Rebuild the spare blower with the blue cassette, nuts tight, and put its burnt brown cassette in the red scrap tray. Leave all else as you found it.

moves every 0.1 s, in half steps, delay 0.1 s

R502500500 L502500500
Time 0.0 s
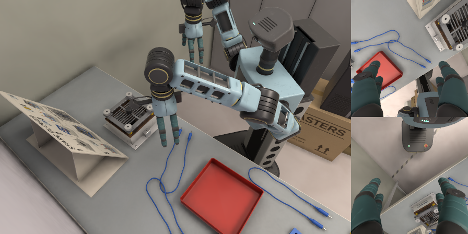C552 R508642445500600500522500403112t519434631i519566631m481566631r481434631e537616510 L484640353500600500478500597112t519566631i519434631m481434631r481566631e551623354

R502496500 L502496500
R502486500e498486498 L502486502e498488502
R502470500e498470500 L504470502e498472500
R502454502e498456500 L504454502e498456500
R504440502e498448496 L504438500e492450508
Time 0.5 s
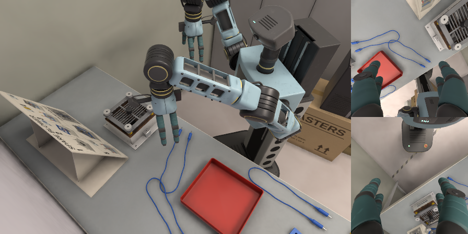C552 R508639445500600500522500403112t519434631i519566631m481566631r481434631e537614510 L484638353500600500478500597112t519566631i519434631m481434631r481566631e551621354

R502434502e498444496 L502432500e490446518
R502434500e500442494 L502434500e492444518
R502438500e500444496 L502438500e494444512
R502442500e500444498 L502442502e496446504
R502444500e498444500 L502444500e498446498
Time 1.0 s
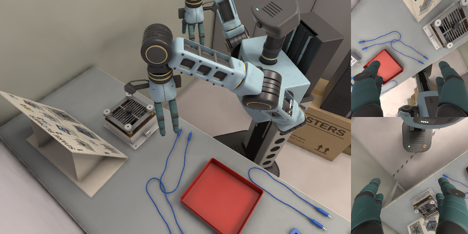C552 R508626445500600500522500402112t519434631i519566631m481566631r481434631e537603509 L484625353500600500478500597112t519566631i519434631m481434631r481566631e550610356

R502442500e498444500 L502442502e498444500
R502442502e498442500 L502442500e498444500
R502440502e498442500 L504440500e498444502
R504442502e500444500 L504442500e498444498
R504444500e498444500 L504444502e498446496
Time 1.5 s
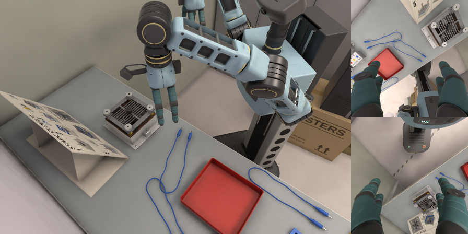C552 R508615445500600500522500403112t519434631i519566631m481566631r481434631e537591509 L484613353500600500478500597112t519566631i519434631m481434631r481566631e550598356

R504452500e498446502 L502452502e502448484
R502464500e498454504 L502464500e504454482
hold
hold
hold
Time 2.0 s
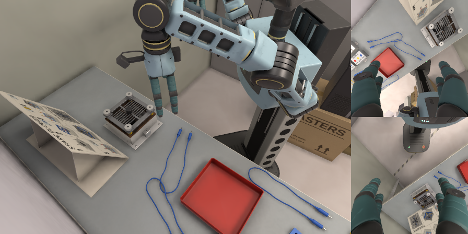C552 R508607445500600500522500403112t519434631i519566631m481566631r481434631e537581510 L484605352500600500478500597112t519566631i519434631m481434631r481566631e551588354

hold
B500499501
B503495507
B507487519
B512478532
B517470544
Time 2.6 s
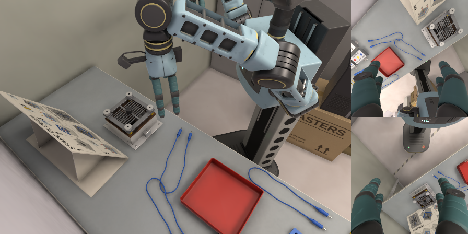C552 R507606444500600500525500403112t519434631i519566631m481566631r481434631e533581511 L485605351500600500475500597112t519566631i519434631m481434631r481566631e551587355

B522463555
B526458564
B529454571
B530450575
B531449577
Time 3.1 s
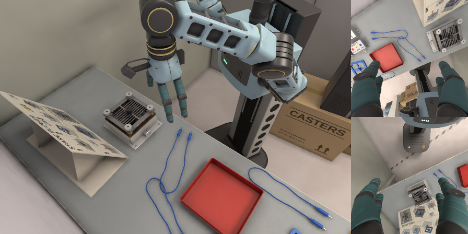C552 R489607442500600500544500410112t519434631i519566631m481566631r481434631e502581512 L487605347500600500456500590112t519566631i519434631m481434631r481566631e552588363

B532449577
B531450575
B529453571
B526458565
B522463556
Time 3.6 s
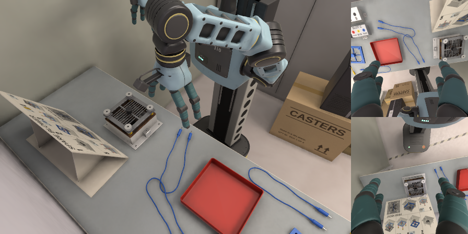C552 R467607434500600500567500426112t519434631i519566631m481566631r481434631e460581504 L492605341500600500432500574112t519566631i519434631m481434631r481566631e550587375

B517470545
B513478533
B508486520
B503494508
hold
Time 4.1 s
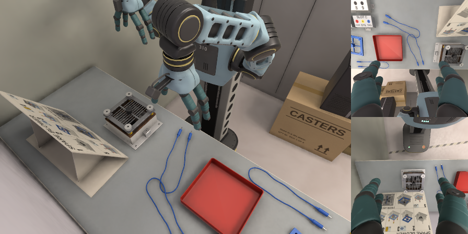C552 R457607426500600500578500437112t519434631i519566631m481566631r481434631e440581495 L495605339500600500422500563112t519566631i519434631m481434631r481566631e548587381

hold
hold
hold
hold
hold
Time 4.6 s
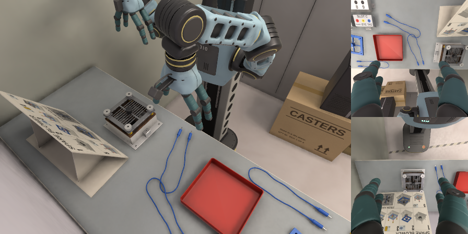C552 R458607426500600500578500437112t519434631i519566631m481566631r481434631e439581494 L496605338500600500422500562112t519566631i519434631m481434631r481566631e548587381

R498502498496506502500
R488506490492516506500
R474510480486530512500
R460514470480544516500
R446516461470556520500e494504510
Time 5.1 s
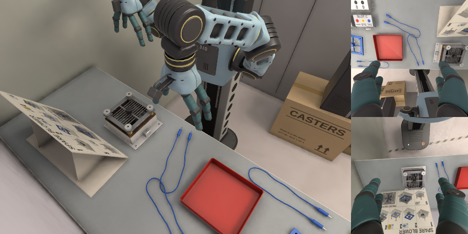C552 R456608424497600497573500432112t519434631i519566631m481566631r481434631e439581495 L496605338500600500422500562112t519566631i519434631m481434631r481566631e548587381

R431516453462566524500e490506512
R419514445450574525500e488508516
R407508437440580525500e490508520
R399500431426582523500e490508522
R395488425414580519500e488510524
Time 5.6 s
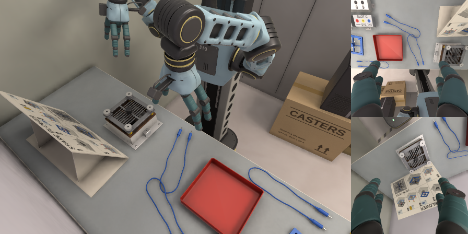C552 R441611413476594477536487408112t519434631i519566631m481566631r481434631e438582498 L496605338500600500422500562112t519566631i519434631m481434631r481566631e548587381

R395474419402574513500e484512524
R403462413390564505500
R419450409382548495500
R441442407378528483500e478518522
R469438408378506469500e476522520
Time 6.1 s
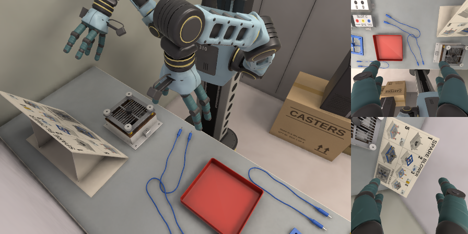C552 R419606395449564442493430429112t519434631i519566631m481566631r481434631e435584502 L496605338500600500422500562112t519566631i519434631m481434631r481566631e548587381

R501442412383482455500e472524516
R537448418395456445500e470526512
R575460429415430445500e468526504
R607472445444408457500e470524494
R632484463472394484500e472522478
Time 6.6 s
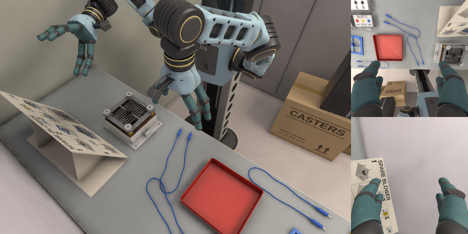C552 R420593376470516406468405494112t519434631i519566631m481566631r481434631e431588504 L496605338500600500422500563112t519566631i519434631m481434631r481566631e548587381

R638494478492388520500e476518460
R632510491505388560500e481514442
R612534503511394588500e485510426
R584566511519400602500e491510416
R546602523533412602500e497510412
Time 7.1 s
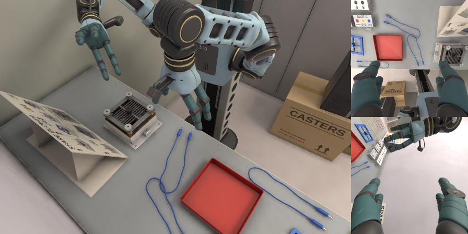C552 R447592370540512409491402483112t519434631i519566631m481566631r481434631e427590497 L496605338500600500422500563112t519566631i519434631m481434631r481566631e548587381

R504632534553430593500e501510412
R464646544571454583500e505512418
R431642553583478575500e509512424
R411626559585498567500e511512432
R403602561581514561500e511510440
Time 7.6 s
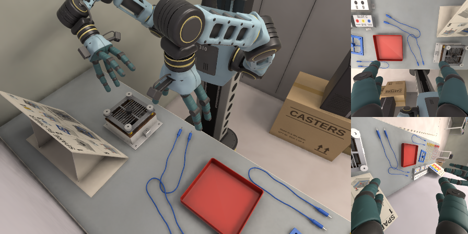C552 R448618378551569449560429463112t519434631i519566631m481566631r481434631e427592481 L496605338500600500422500562112t519566631i519434631m481434631r481566631e548587381

R403578561573524557500e511510448
R411554557563528551500e511508454
R423534551553528545500e512508460
R436520543542526538500e510506466
R452512533530520530500e508506474
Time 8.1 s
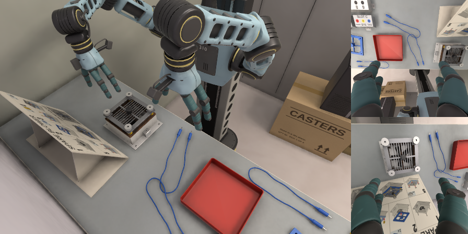C552 R429634390515598486569480431112t519434631i519566631m481566631r481434631e429594472 L496605338500600500422500563112t519566631i519434631m481434631r481566631e548587381

R470506522520514520500e506504480
R486502512510508512500
hold
hold
hold
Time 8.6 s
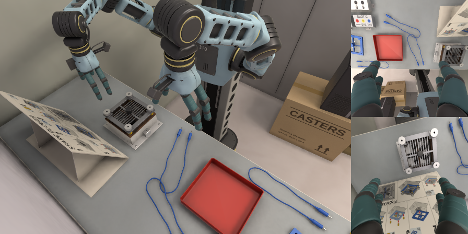C552 R422636394501600500563499423112t519434631i519566631m481566631r481434631e430595469 L496605338500600500422500562112t519566631i519434631m481434631r481566631e548587381

hold
hold
hold
R502498504
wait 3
R502504504t500505500i500495500m500495500r500505500 L492500524500528500500t500495500i500505500m500505500r500495500
R502510504500502500500t500512500i500488500m500488500r500512500 L479500548500558500500t500488500i500512500m500512500r500488500
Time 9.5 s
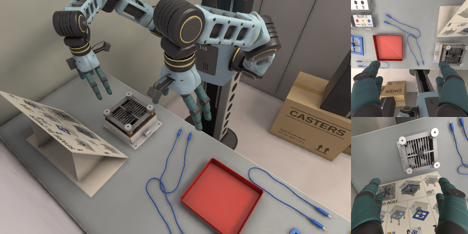C552 R422636394500600500563500423112t519434631i519566631m481566631r481434631e430594470 L496605338500600500422500562112t519566631i519434631m481434631r481566631e548587381

R502520504500504500500t500512500i500488500m500488500r500512500 L463498580500582500500t500488500i500512500m500512500r500488500
R502526504t500511500i500489500m500489500r500511500 L449498605500590500500t500489500i500511500m500511500r500489500
R502532504500506500500t500511500i500489500m500489500r500511500 L437498625500592502500t500489500i500511500m500511500r500489500
R500536504t500511500i500489500m500489500r500511500 L432500637500592500500t500489500i500511500m500511500r500489500
R500538502500506500500t500511500i500489500m500489500r500511500 L430500645502592500500t500489500i500511500m500511500r500489500
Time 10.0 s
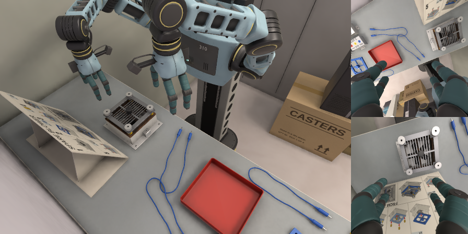C552 R422640395500600500562500421086t519450631i519552631m481552631r481448631e429595470 L488605353500600499462501592086t519551631i519448631m481448631r481552631e550584384

R500538502t500511500i500489500m500489500r500511500 L430502647502592500500t500489500i500511500m500511500r500489500
R502538502500504500500t500511500i500489500m500489500r500511500 L430514643502592500500t500489500i500511500m500511500r500489500
R502538502500504500500t500511500i500489500m500489500r500511500 L434534637502592502500t500488500i500511500m500511500r500489500e460502526
R502538502500504500500t500512500i500488500m500488500r500512500 L443570619502592500500t500488500i500512500m500512500r500488500e474508508
R502538502500504500500t500511500i500488500m500488500r500512500 L453602597504592500500t500489500i500512500m500512500r500488500e484514488
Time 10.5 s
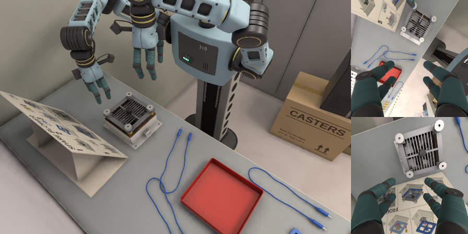C552 R422648395500600500559500419054t519466631i519536632m481536632r481464632e427597471 L474607382501600499525501597054t519533631i519464631m481464631r481536631e543583390

R502538502500506500500t500506500i500489500m500489500r500511500 L467630572504592500500t500494500i500511500m500511500r500489500e492522468
R504538500t500504499i500494499m500494499r500506499 L477646552504592502500t500496500i500506500m500506500r500494500e494530456
R504538500500506500500t500504499i500495499m500495499r500505499 L484654538502592502500t500496499i500505499m500505499r500495499e491538448
R504538500t500511496i500485495m500485495r500515495 L490656528502592502500t500489496i500515495m500515495r500485495e487546446
R502536502498504500500t500504499i500493498m500493498r500507498 L494652518502592502500t500499500i500502500m500502500r500498500e483552446
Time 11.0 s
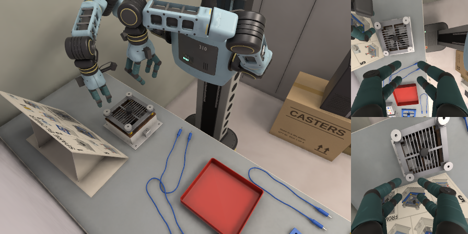C552 R422656395500600501556500417030t519477631i519523631m481523631r481477631e425599471 L466632397501600499579500562030t519523631i519476631m481476631r481524631e541587385

R502534502498504500500t500498501i500501501m500501501r500499501 L498644512502592502500e481554450
R502528502500504500500 L500620508502592500500r500506502e482552456
R502522502500504500500i500506502m500506502r500494502 L502594506502588500500e484548464
L504558504502564500500t500501500
L504530502i500499500m500499500
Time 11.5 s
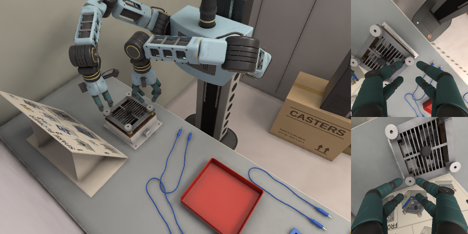C552 R422663395500600500554500416026t519479631i519521631m481521631r481479631e424600471 L464660399501600500600499502026t519521631i519479631m481479631r481521631e537597376

hold
hold
R502500500
R502500500
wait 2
R504498500 L504498502
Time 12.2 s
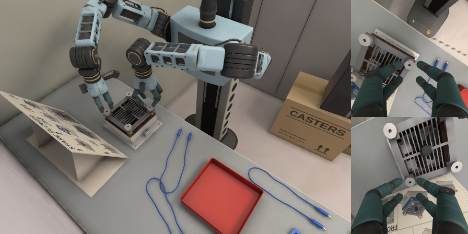C552 R422664395500600500553500415028t519478631i519522631m481522631r481478631e423601471 L465664399500600500599500486027t519522631i519478631m481478631r481522631e537600374

hold
hold
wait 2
R502516500500508500500t500505500i500495500m500495500r500505500 L502514500t500495500i500506500m500506500r500495500
R502532500500516502500 L502532500
R500544500500522502500t500505500i500495500m500495500r500505500 L500546498t500495500r500495500
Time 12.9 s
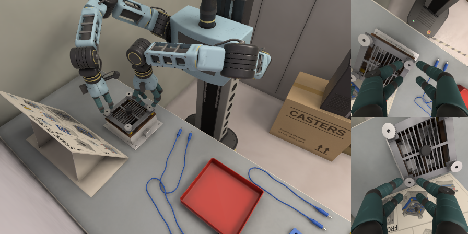C552 R422665395500600500552500414024t519480631i519520631m481520631r481480631e424601471 L465664399500600500599500487023t519520631i519480631m481480631r481520631e537600374

R500546500500524500500t500505500i500495500m500495500r500505500 L500548500498498502500t500495500i500506500m500506500r500495500
R502540502500526500500t500505500i500495500m500495500r500505500 L502540500t500495500i500506500m500506500r500495500
R504530502500524500500t500505500i500495500m500495500r500505500 L504530502t500495500i500506500m500506500r500495500
R502516502500518500500t500505500i500495500m500495500r500505500 L502516502500498500500t500495500i500506500m500506500r500495500
R502506502t500505500i500495500m500495500r500505500 L502508500t500495500i500506500m500506500r500495500
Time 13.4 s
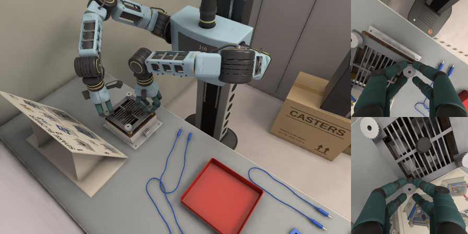C552 R422673394500600500536500407009t519488631i519513631m481513631r481487631e423603470 L465673399500600500599500488007t519512631i519488631m481488631r481513631e535602373

Rt500505500i500495500m500495500r500505500 L502502500t500495500i500506500m500506500r500495500
Rt500505500i500495500m500495500r500505500 Lt500495500i500505500m500505500r500495500
Rt500505500i500495500m500495500r500505500 Lt500495500i500501500r500495500
Rt500502499i500497499m500497499r500502499 Lt500498499i500505498m500504498r500497499
Rt500504498i500493497m500493497r500506497 Lt500495497i500510495m500509495r500492496
Rt500505496i500491495m500492495r500508495 Lt500493495i500515492m500513492r500488493
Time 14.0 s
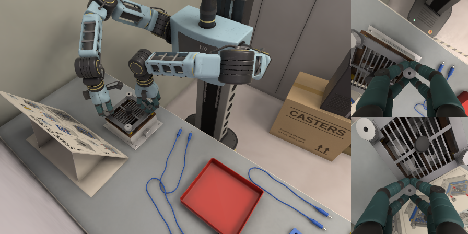C552 R422673395500600500534500406000t519494631i519508631m481507631r481493631e423603470 L465673399500600500599500488000t519507631i519493632m481494631r481508631e535603373

Rt500507497i500490495m500490496r500510496 Lm500513493
Lt500492497i500515493m500513494r500487494
R502498502500472500500t500508496i500486493m500488494r500513494 L504498500500474500500t500489495i500520490m500518491r500482491e500490506
R502498502500424500500t500509496i500484493m500486493r500515493 L504498500500426500500t500487493i500523487m500521488r500479488
R502498502500380500500i500484492r500515492 L502498500500382502500e500468526
R502498500498356500500t500510495i500483491m500485492r500516491 L502498502500354502500
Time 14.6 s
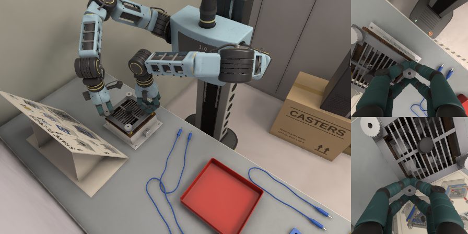C552 R422673395500600500547500412000t519496630i519507631m481505630r481494631e422603470 L465674399501600500600499501000t519505630i519494631m481498630r481504630e535602374

R504498500498346500500t500511494i500480489m500483490r500518490 L504498500500344502500e500462538
R502498500500342500500t500512494i500479488m500481489r500520489 L504498500500342500500
R502498502500340502500t500513493i500478487m500480488r500521488e488522498 L502498500500342500500e496462544
R502498502500340502500i500478488 L502498500500340500500t499490495
R502498502500340500500 L502498500500340502500r500483490e495462552
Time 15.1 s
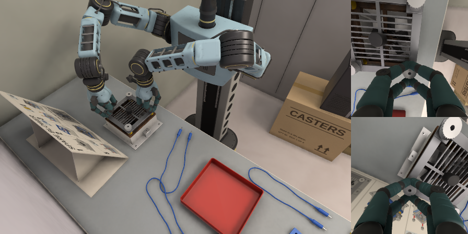C552 R422673394500600500600500497000t519496630i519507631m481505630r481494630e419609470 L465674399500600500548500588000t520503628i519496631m481497630r481503629e535594381

R502498502500340500500 L502498500500340502500
R502498502500340500500 L502498502500340500500t499489495
R502498502500342500500 L502498500500340500500
R502498502500342500500e492518498 L502498500500340500500e494486532
R502498502500340500500 L502498500498342500500e496494516
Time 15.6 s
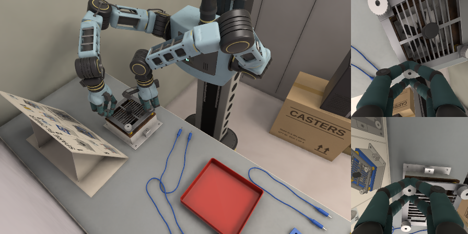C552 R422673394500600500546500589000t519496630i519507631m481505630r481494631e416613471 L465674399500600501441500581000t519504629i519497631m481497630r481503629e534587391

R502498502500340500500 L502498500498342500500e496502502
R502498502500340500500 L502498500500342500500e498502500
R502498502500340500500 L502498500500340500500e498502500
R502498502500340500500 L502498500500340500500e498502498
R502498502500340500500 L502498500500340500500e496502498
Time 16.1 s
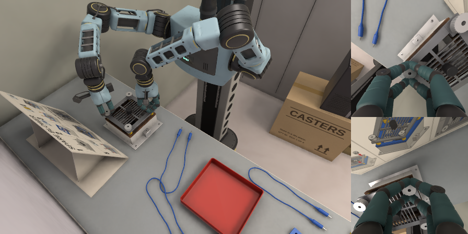C552 R422673395500600501440499580000t519496630i519507631m481505630r481494631e415617471 L465673399500600500401500483000t519503629i519497630m481497630r481503629e534586394

R502498502500342498500 L502498500500340500500e496502500
R502498500500342498500 L502498500500340500500e498502498
R502498500500340498500 L502498500500342500500e498502498
R502498500500340500500 L502498500500342500500e498502500
R502498502500340500500 L502498500500340500500e498502498
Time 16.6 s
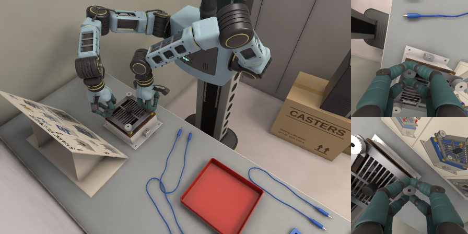C552 R422673395500600500402500481000t519496630i519507631m481505630r481494630e414620470 L465673399500600500473500404000t519503629i519496631m481496631r481503629e534586394

R502498502500340500500 L502498500500340500500e498500504
R502498502500340500500 L502500500500340500500
R502498500500368500500 L502498500500368502500
R502500502500416500500 L502498500500414500500
R502498500500460500500
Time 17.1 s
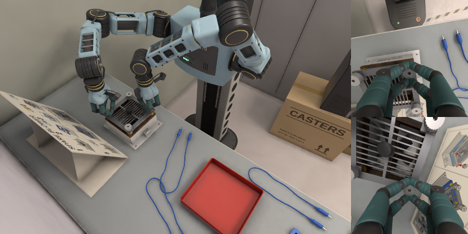C552 R422673395500600500472500404000t519496630i519507631m481505630r481494630e413623470 L465673399500600500573500432000t519503629i519496631m481496631r481503628e534585397

Lt499491496i500518490m500518490r500487493
Rt499508496i500484492m500486493r500515492 Lt499492496i500515491m500516491r500489494
hold
R502500502500508500500m500487493 L502500500500508502500i500516491m500517491r500488494
R502500502500550500500t500504498i500489495m500492495r500509495 L502500500500550502500t500496498i500510494m500511494r500493496
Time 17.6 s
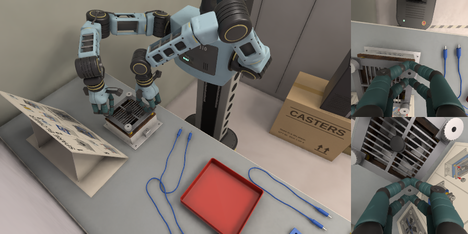C552 R422673395500600500489500401000t519496630i519507631m481505630r481494631e413623470 L465673399500600500584500446000t519503629i519496630m481496631r481503629e533584399

R502500502500598500500t500496500i500499498m500501499r500500499e504486498 L502498500500598500500t500504500i500499498m500499498r500503500
R502498500500634500500t500491501i500506500m500508501r500492501 L502500500500636500500t500511502i500490501m500490501r500510502
R502498500500652500500t500491501i500508501m500510502r500489502 L502498500500652500500t499512502i500489501m500487501r500511502
R502498500500658500500t500492502i500510502m500510502r500489502 L502498500500658500500t499511502i500490501m500487502r500511502
R502498502500658500500t500496501i500508502m500505501r500493501 L502498502500658500500t499505501i500493500m500490501r500506501
